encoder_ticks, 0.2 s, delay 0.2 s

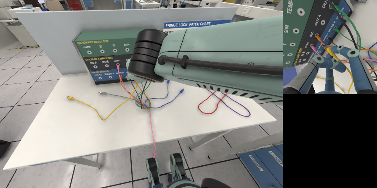R joints -39 -21 117 -56 40 -115, 450 167 1025, 77 4 -64, -64 -4 -77, 20, tips 0 29 108, 12 5 145, -11 5 144. Torso joints 36. Base. Head -9 49. Camera 96 198 1276, 65 -10 -75, -15 -99 0
1602,1806,3378,1412,2505,743,20,0,29,108,12,5,145,-11,5,144,36,0,0,2048,1950,2603

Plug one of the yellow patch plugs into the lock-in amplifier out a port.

1722,1883,3331,1437,2417,704,5,0,29,109,-1,4,139,1,5,139,36,0,0,2048,1948,2603
